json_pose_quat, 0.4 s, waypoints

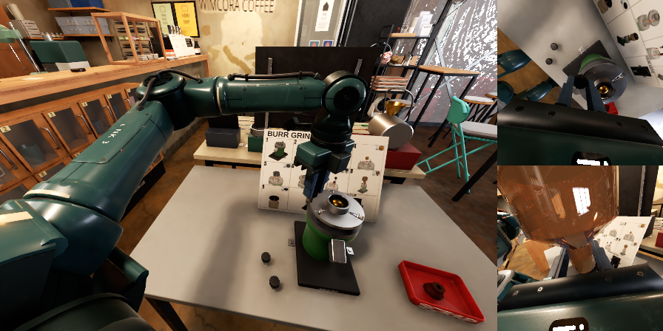R 478 -301 313, 17 98 1, 98 -17 0, 42. L 444 57 249, 0 0 -100, 85 -53 -1, 24. Base. Head 29 35. Camera 107 42 525, 72 39 -57, 48 -88 0
{"right": {"position": [0.478, -0.301, 0.313], "rotation": [0.454, -0.540, -0.454, -0.544], "gripper": 0.042}, "left": {"position": [0.444, 0.057, 0.249], "rotation": [0.003, -0.873, -0.487, 0.001], "gripper": 0.024}, "base": [0.000, 0.000, 0.000], "head": [0.501, 0.606]}

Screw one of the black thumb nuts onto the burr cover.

{"right": {"position": [0.478, -0.301, 0.314], "rotation": [0.454, -0.539, -0.452, -0.547], "gripper": 0.032}, "left": {"position": [0.471, -0.031, 0.247], "rotation": [0.002, -0.759, -0.652, -0.001], "gripper": 0.015}, "base": [0.000, 0.000, 0.001], "head": [0.487, 0.592]}
